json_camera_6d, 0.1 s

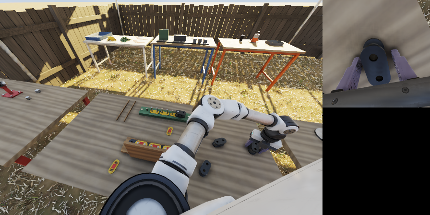R 531 233 620, 1 71 70, 81 41 -42, 56. Base. Camera 618, 0 -71 -71
{"arm": {"position": [0.531, 0.233, 0.620], "rotation": [0.585, -0.575, 0.572, 0.811, 0.405, -0.422], "gripper": 0.056}, "base": [0.000, 0.000, 0.000]}

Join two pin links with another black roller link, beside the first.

{"arm": {"position": [0.531, 0.232, 0.620], "rotation": [0.577, -0.579, 0.576, 0.816, 0.400, -0.417], "gripper": 0.025}, "base": [0.000, 0.000, 0.000]}
